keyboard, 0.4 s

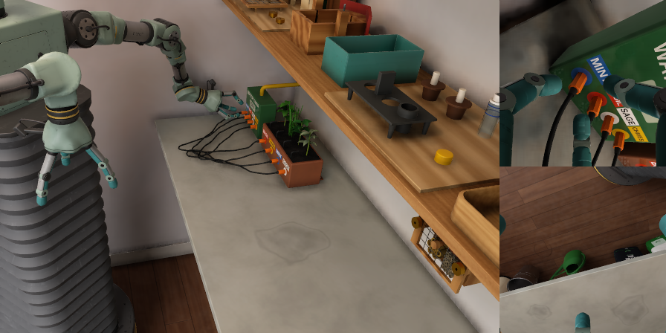R -330 614 826, 0 100 0, 51 0 86, 142, tips 0 -82 147, 71 41 147, -71 41 147. L 10 898 1759, 87 41 27, 40 -91 11, 43, tips 0 30 146, 26 -15 147, -24 -15 146. Base. Camera 1765, 4 56 83, 100 -7 0

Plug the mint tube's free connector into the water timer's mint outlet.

L> a25 r62 s40 k1 j2 middle -1 0 1
